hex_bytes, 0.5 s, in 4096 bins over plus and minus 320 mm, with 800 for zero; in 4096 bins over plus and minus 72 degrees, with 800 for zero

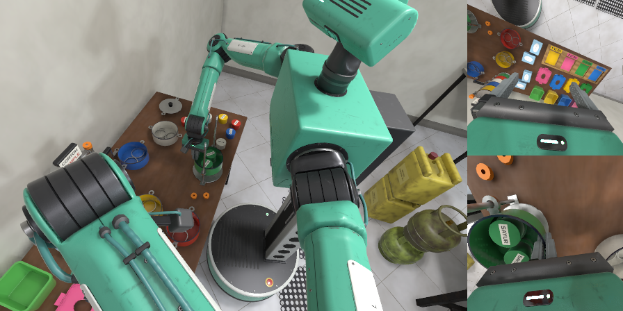R -59 904 693, 0 100 -1, -97 1 24, 4. L -117 434 109, -1 100 -1, -6 -1 -100, 110. Base. Camera 1747, 11 78 62, 99 -13 0

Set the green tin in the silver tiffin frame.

7FC80390B800800800FDB800800800800800800000800800800
